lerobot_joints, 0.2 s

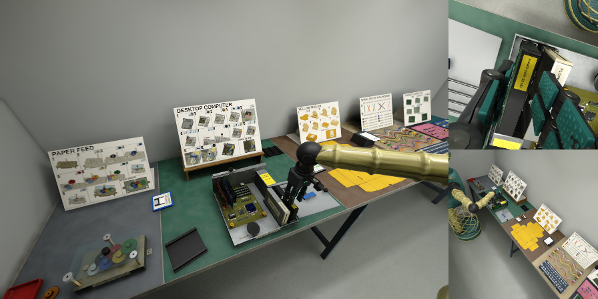R joints 129 76 43 128 -88 -77 -142, 547 -391 151, 0 1 -100, -18 98 1, 33. Torso joints 722. Base. Head -10 35. Camera 137 -16 728, 81 -14 -57, -17 -98 0
{"j1.pos": 128.6, "j2.pos": 75.5, "j3.pos": 43.4, "j4.pos": 128.0, "j5.pos": -88.2, "j6.pos": -77.0, "j7.pos": -141.7, "grip.pos": 30, "t1.pos": 722.4, "forward.pos": 0.0, "left.pos": 0.0, "turn_left.pos": 0.0, "pan.pos": -10.0, "tilt.pos": 35.1}

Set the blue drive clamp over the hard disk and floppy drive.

{"j1.pos": 129.3, "j2.pos": 76.3, "j3.pos": 44.9, "j4.pos": 127.1, "j5.pos": -87.1, "j6.pos": -79.4, "j7.pos": -143.4, "grip.pos": 30, "t1.pos": 720.0, "forward.pos": 0.0, "left.pos": 0.0, "turn_left.pos": 0.0, "pan.pos": -9.9, "tilt.pos": 35.0}
